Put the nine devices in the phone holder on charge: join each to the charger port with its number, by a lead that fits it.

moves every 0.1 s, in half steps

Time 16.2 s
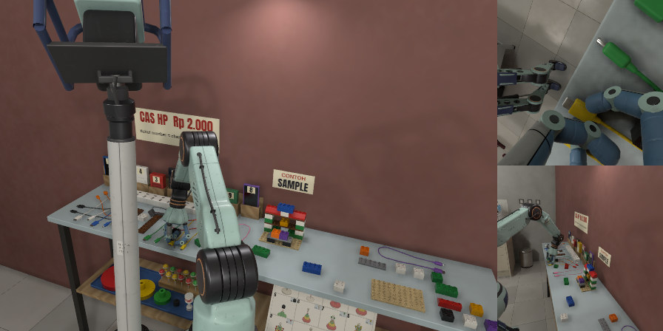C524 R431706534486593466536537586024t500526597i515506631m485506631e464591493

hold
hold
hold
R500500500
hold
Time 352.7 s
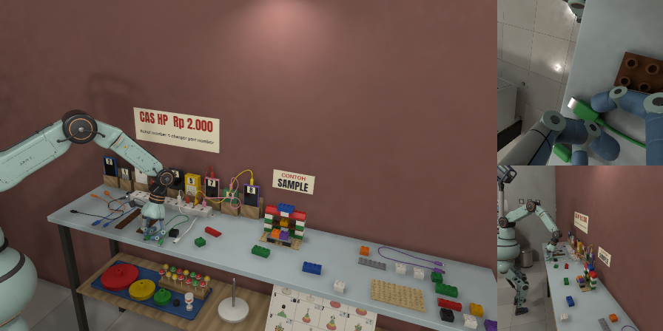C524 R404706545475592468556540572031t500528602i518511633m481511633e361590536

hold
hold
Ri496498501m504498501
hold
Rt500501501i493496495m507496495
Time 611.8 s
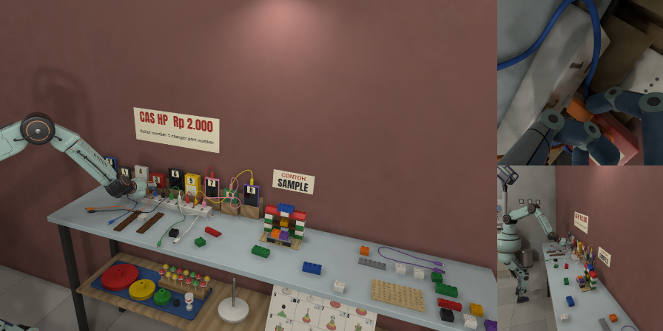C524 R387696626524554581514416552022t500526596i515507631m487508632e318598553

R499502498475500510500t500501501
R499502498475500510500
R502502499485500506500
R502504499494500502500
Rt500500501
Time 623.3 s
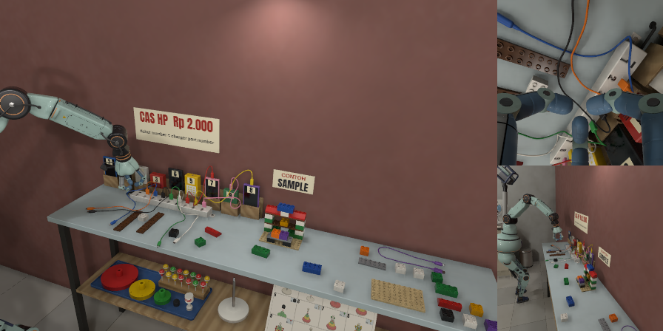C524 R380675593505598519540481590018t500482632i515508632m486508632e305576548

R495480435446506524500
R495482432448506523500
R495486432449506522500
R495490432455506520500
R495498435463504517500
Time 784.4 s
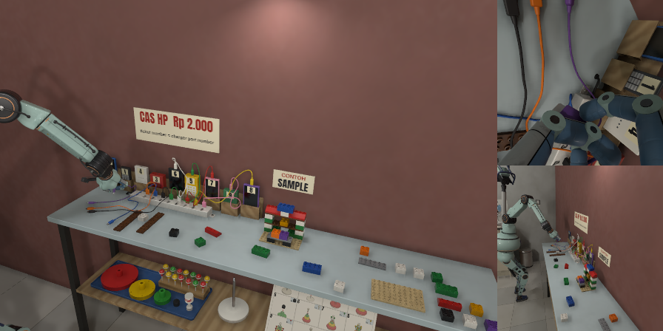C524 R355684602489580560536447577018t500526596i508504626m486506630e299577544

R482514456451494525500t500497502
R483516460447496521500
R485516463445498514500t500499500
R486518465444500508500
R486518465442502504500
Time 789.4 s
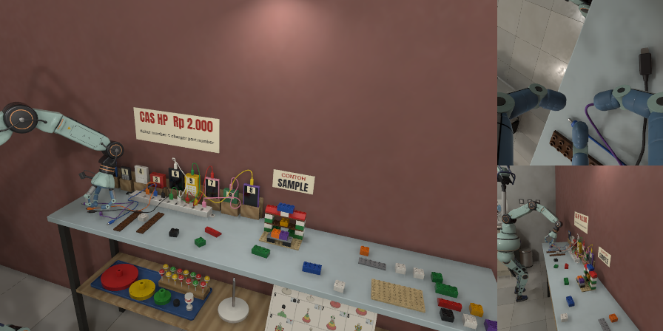C524 R345692578477588459543547577033t500475632i521512633m479513632e298592562

R502494500500530498500t500499500i499499499
R504490499501560496500t500502499i495497498m504497498
R504490499503570496500t500503500i497499500m503498500
R504492499502570498500t500503499i496498498m504497498
R506494499502570498500t500502501i500500501m500500501
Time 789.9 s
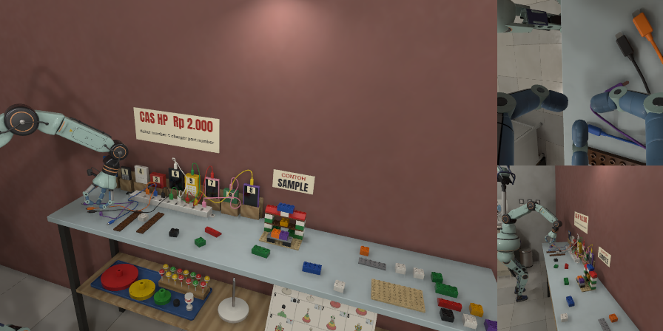C524 R346690578463589474575545549027t500478632i518511632m482511632e303592557

R506496499500572498500t500502499i496497498m504498498
R506496499500572498500t500499501i501500501m499501501
R506496499503570496500t500500501
R508496499503570496500t500500501
R508498499503570496500
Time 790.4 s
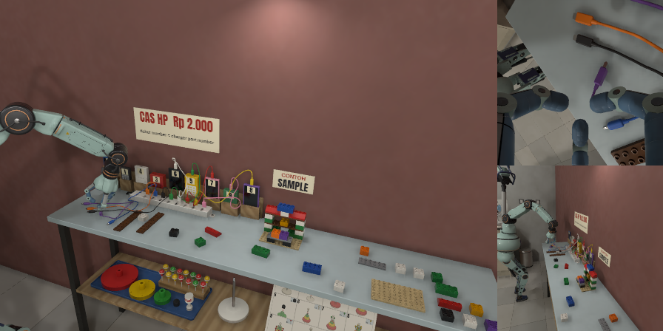C524 R347689579457590502590543491026t500478633i518510632m482511632e305588549

R510498500503572496500
R510498500501570496500
R513500498500570498500
R513502498502564498500
R509502498502540498500
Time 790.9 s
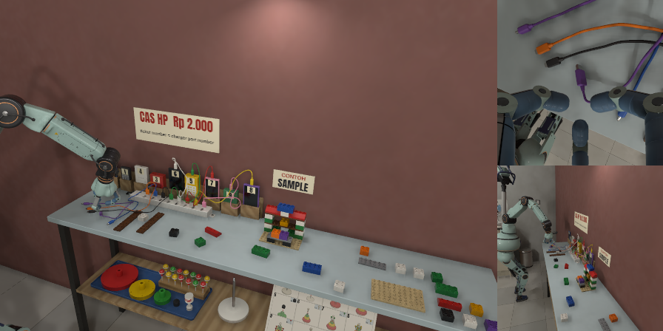C524 R351689580470591528567541438026t500479633i518510632m482511632e303580542

R502500498500514498500
hold
hold
R492506509498514500500t500495500i505503501m496502501
R487512518496528497500
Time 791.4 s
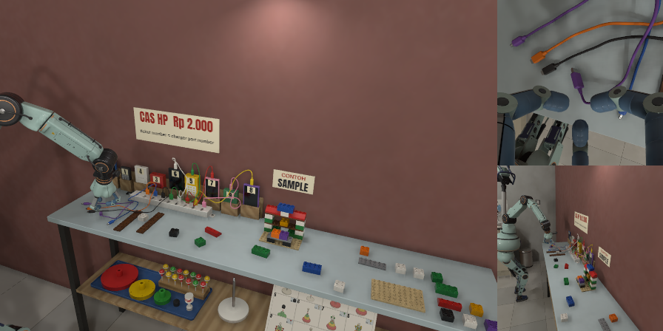C524 R351690580474592530560540431027t500478633i519511632m481511632e302578542

R484512519496534497500i504502500
R487510518496536497500m498501500
R489510516496536497500
R489510516496534497500
R487512518496534499500
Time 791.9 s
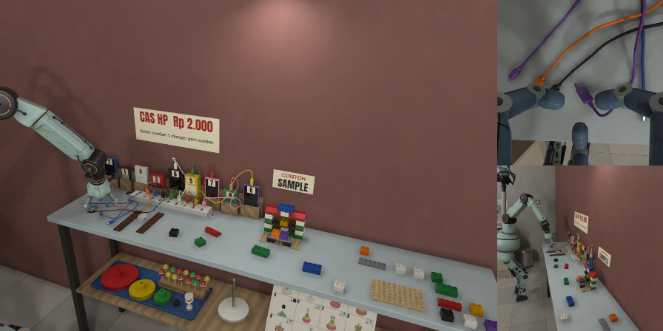C524 R347693585486593533536536414036t500474633i522513632m477513633e297574544

R485510517496532499500
R490506512496520497500
hold
hold
hold
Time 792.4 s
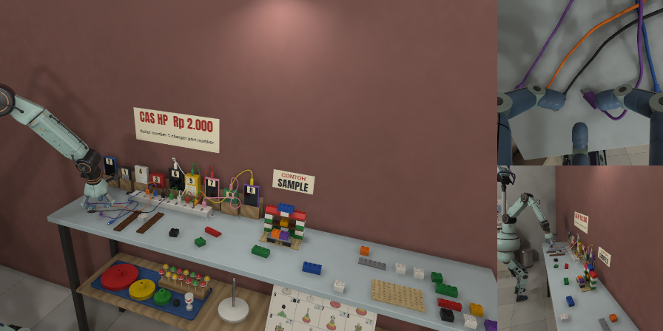C524 R346695588493594533522534408036t500474633i522513632m477513633e294572546

Rt500505503
Rt500504504
Rt500508501
Rt500510498
Rt500511497
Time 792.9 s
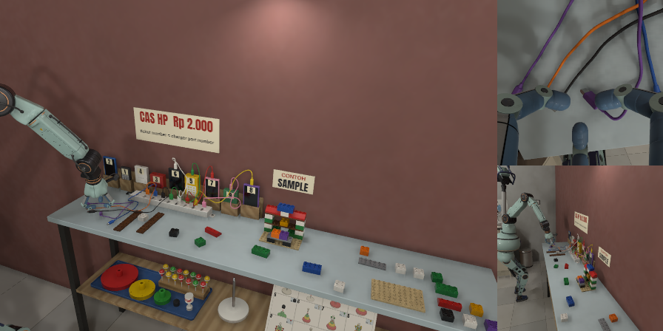C524 R346695588493594533522534408031t500482635i522513632m477513633e294572546

Rt500510497
Rt500510497
Rt500510497
Rt500509497
Rt500509497
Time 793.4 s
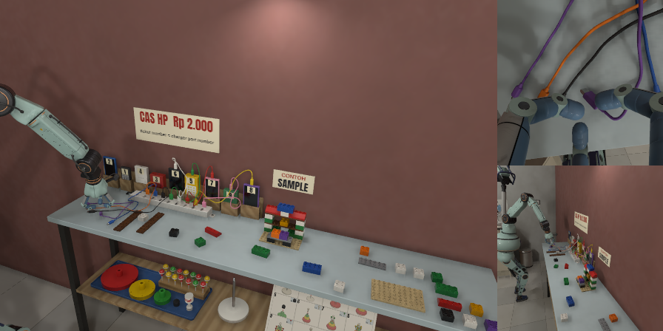C524 R346695588493594533522534409020t500497630i522513632m477513633e294572546

Rt500509496
Rt500509496
R500504498t500509496
R498518491t500509495
R492532486500502500500t500507496
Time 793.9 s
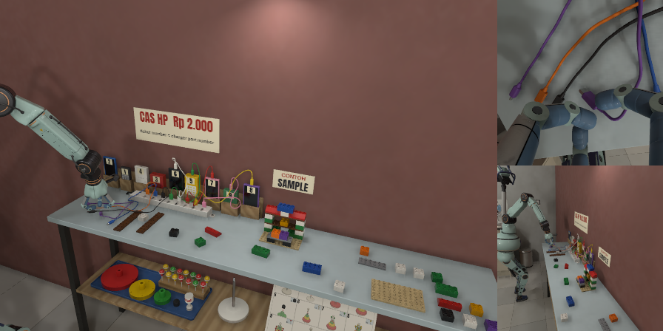C524 R345696587493594533522534409026t500511625i522513632m477513633e294573546

R494534489
R499526494
R501518496t500501500
R502514498
R504510499
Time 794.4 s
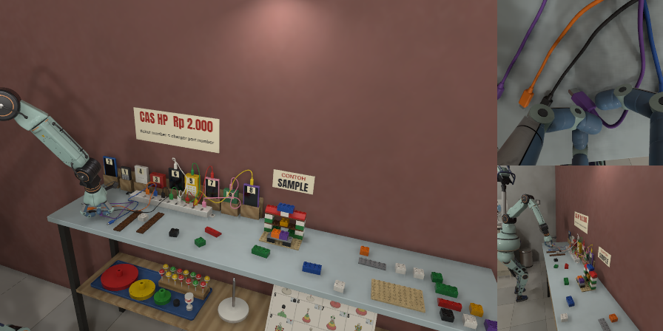C524 R345703585493594533522534408029t500515622i522513632m477513633e297576546

R506508499t500500501
R504506499
hold
hold
hold
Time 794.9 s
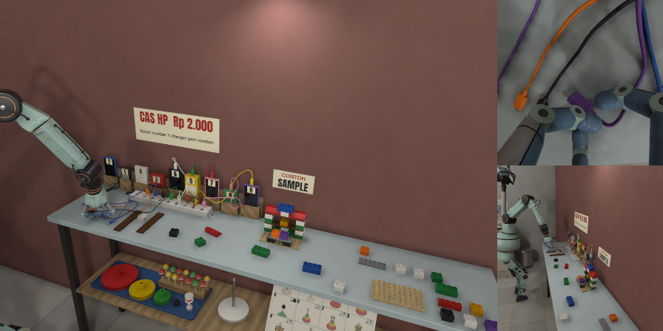C524 R346704585493594533522534408029t500515623i522513632m477513633e298577546

R497494504
R493490507
R492494509
R492500511
R495506507
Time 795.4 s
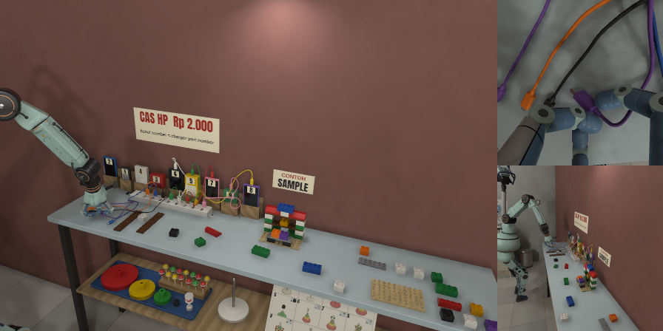C524 R344703587493594533522533408029t500515623i522513632m477513633e297576547

R497512504
hold
R502504500
R504500501
R508500501
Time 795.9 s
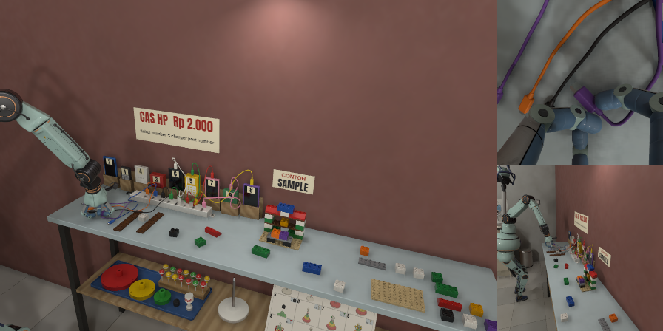C524 R344705587493594533522533408029t500515623i522513632m477513633e297577548

R512498502
R512498502
R512500502
R512502502
R512502502
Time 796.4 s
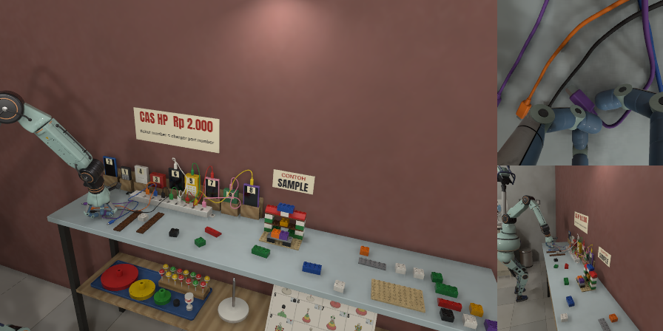C524 R347705588493594533522533408029t500515623i522513632m477513633e299579548

R510502502
R508504501
R508506501
R510506502t500500499
R508508503t500499499
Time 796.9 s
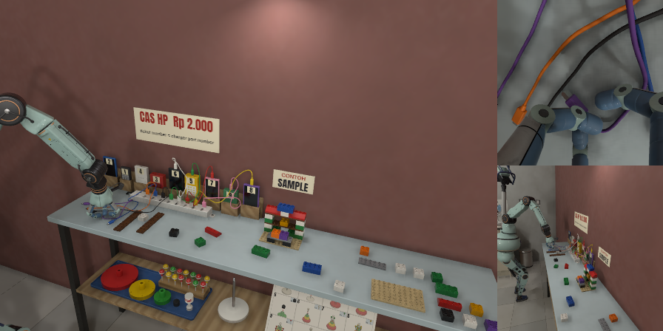C524 R350705588493594533522533408029t500516622i522513632m477513633e300581548

Rt500498500
Rt500497501
Rt500496501
R500502500t500496502
hold
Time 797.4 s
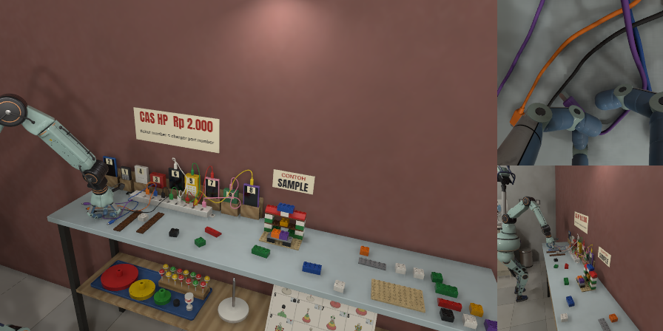C524 R350706588493594533522533408028t500514619i522513632m477513633e301581548

Rt500499503
Rt500502502
R500500500t500504501
R500490500t500505501
R500480502500504500500t500505500
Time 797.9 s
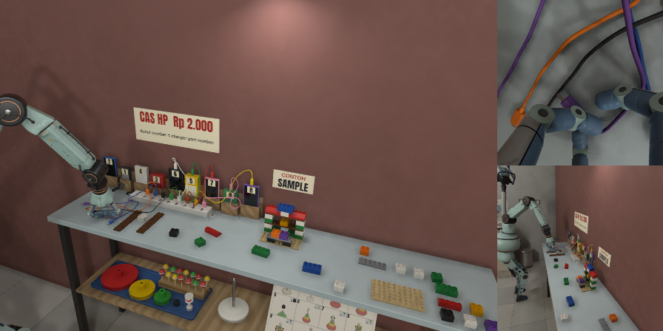C524 R350705588493594533522533408029t500517621i522513632m477513633e300581548

R497476506496514499500t500501501
R494478509492524501500t500498502
R494482511492528501500
R494486511492524499500t500497501
R497492506496514499500
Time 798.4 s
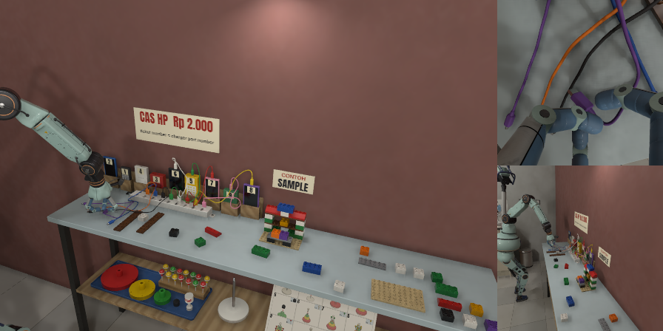C524 R349700590499596528504528404029t500516623i522513632m477513633e295576549

hold
hold
Rt500499501
Rt500497504
hold
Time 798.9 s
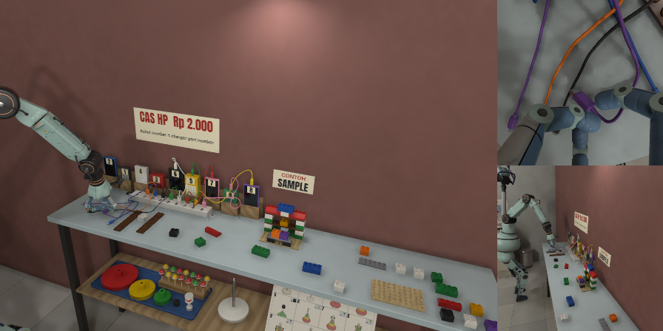C524 R349699590500596528502528404027t500513625i522513632m477513633e295575549

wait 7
Rt500498502
hold
Rt500498502
hold
hold
hold
hold
hold
hold
R497508506502506500500
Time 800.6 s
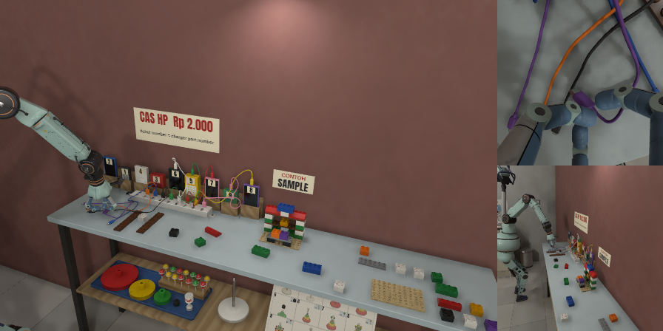C524 R349700591500596528501528404025t500510629i522513632m477513633e295576549

R493514507502512500500
R495516505
R500514500
R502512498t500500499
R504508499
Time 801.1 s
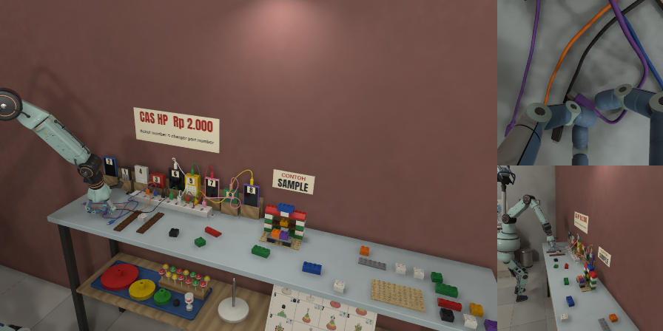C524 R349703591501596528496528404025t500510628i522513632m477513633e295577550

Rt500499500
R500502500t500500499
R500502500t500500499
Rt500500499
Rt500499499
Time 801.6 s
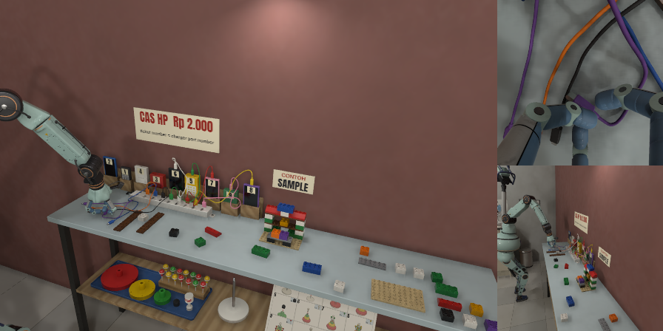C524 R349704591501596528497528404025t500510626i522513632m477513633e296578551

R500498502t500499500
R499496504t500500502
R501498506
R501500506
R501504504
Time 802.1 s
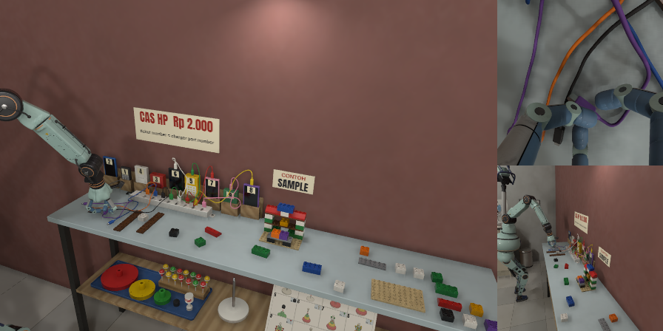C524 R349703592501596528497528404025t500511628i522513632m477513633e296578551

hold
R504504499t500499500
R508504499t500498499
R510502500t500498500
R510500500t500498500
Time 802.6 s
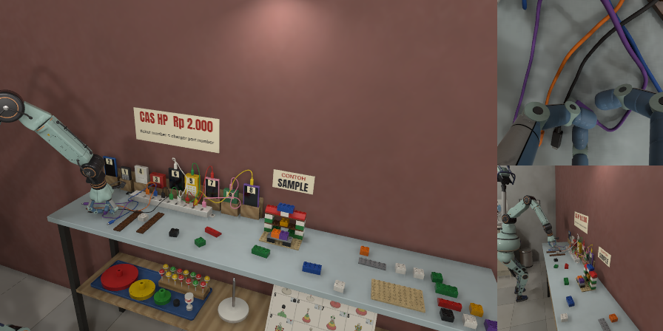C524 R351704592501596528497528404025t500510626i522513632m477513633e297579551

R510502500t500499500
R508504499t500501500
R508504499t500501501
R506506499t500501502
R502508498
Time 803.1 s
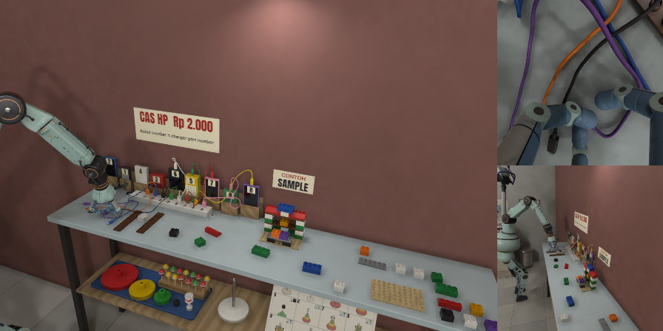C524 R353705592501596528497528404026t500510627i522513632m477513633e298580551

R500510500t500501501
hold
hold
Rt500499499
Rt500498500
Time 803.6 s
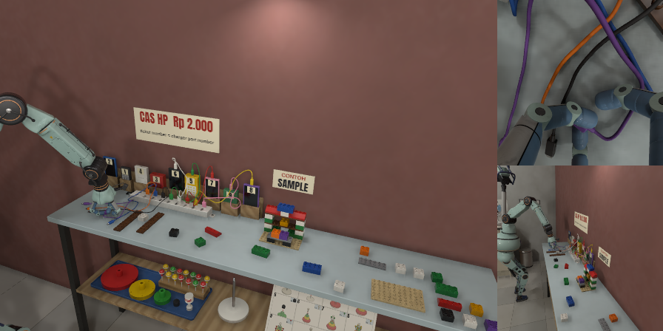C524 R353706592501596528497528404026t500511627i522513632m477513633e298581551

Rt500497501
R502492500t500499501
R502484500
R498478500t500502498
R492478501t500502499
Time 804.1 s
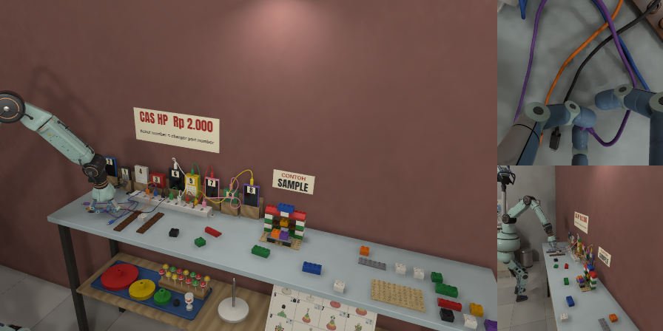C524 R352703592501596529497529404025t500510627i522513632m477513633e297579551

R486482501t500501500
R484490501
R488498500
Rt500500499
R500500500
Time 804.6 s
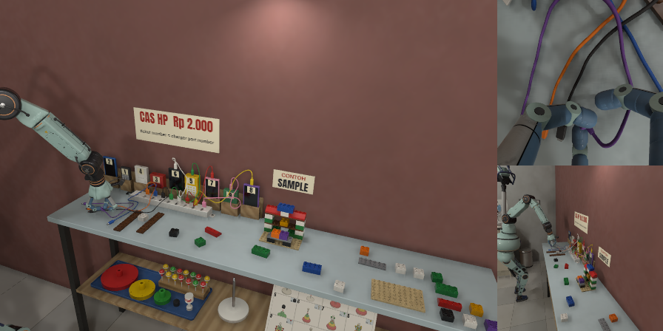C524 R350701592501596529497529404026t500510627i522513632m477513633e295576550

hold
R498498500t500499499
R490494498
R480490496
R475490493t500500501
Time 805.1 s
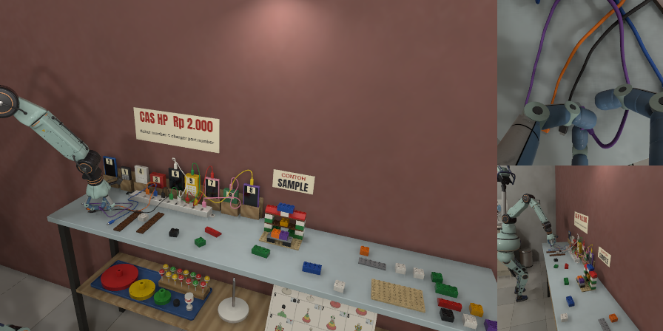C524 R347699592501596529497529404025t500510626i522513632m477513633e293575550

R475494493t500500502
R484498497t500501502
hold
Rt500502500
Rt500502499
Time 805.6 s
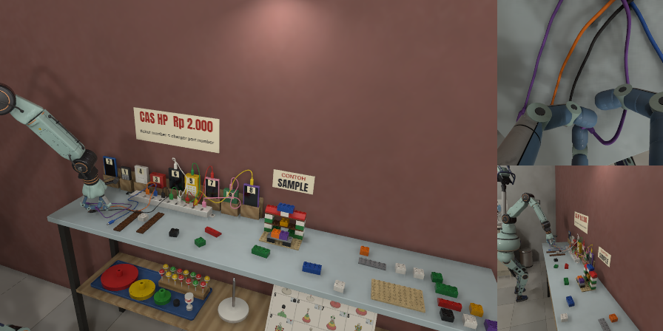C524 R344699591501596528497529404026t500511628i522513632m477513633e291573550

R502502498t500501498
R515514484t500499499
R527526473t500497501
R529532473t500496501
R522530482t500496501
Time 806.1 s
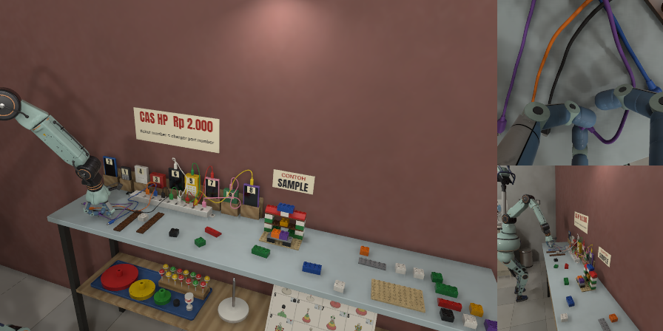C524 R349704586501596528497528404025t500509628i522513632m477513633e296576549

R514524490t500499501
R507516495t500501501
Rt500503501
R500504500t500503500
Rt500504498
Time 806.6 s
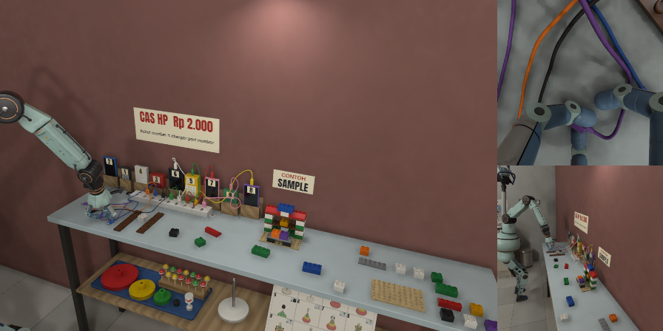C524 R350707585501596528496528404025t500510629i522512632m477512632e298579548

Rt500504496
Rt500502498
Rt500498500
Rt500495502
hold
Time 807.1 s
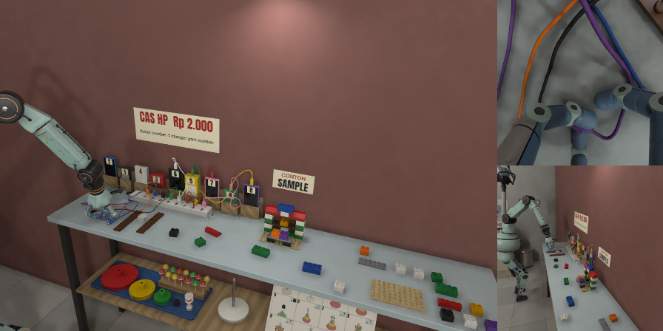C524 R350707585501596528497528404025t500510627i522512632m477512632e298579548

hold
hold
hold
Rt500499502i498499501m503500501
R500502500t500469505i500501501m502501501
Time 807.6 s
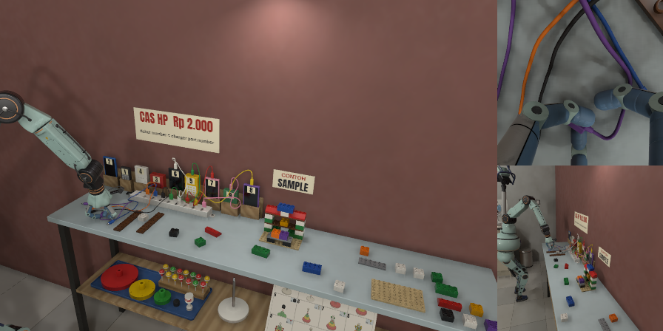C524 R350707585501596528497528404022t500507629i522512632m477512632e298579548

R500500500t500453502i501502501m500502501
Rt500455499i502503501m499503501
R500498502t500484500i503503501m499503501
R496486501t500503501
R492474501t500510502i502502500m498502500
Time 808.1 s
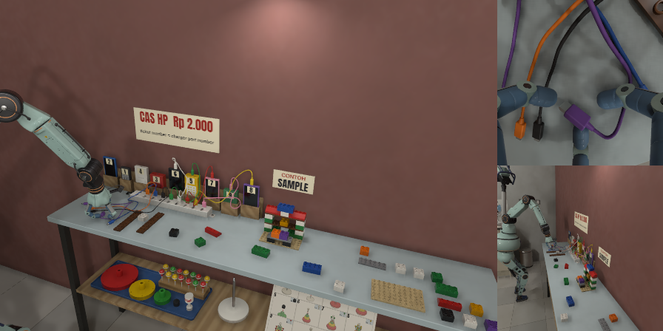C524 R350704586501596528497528404042t500468632i524514633m477514633e298578548

R486466497i500500499m499500500
R483464495
R489476496
hold
R500500500500500500500
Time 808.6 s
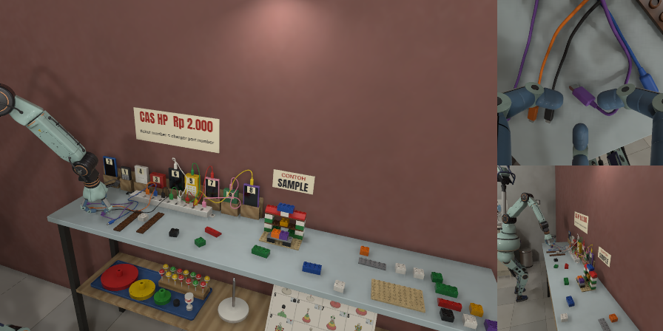C524 R347699585501596529497529404040t500472632i524514632m476514633e293572547

hold
Rt500509499
Rt500504505
Rt500506503
Rt500507502
Rt500509500
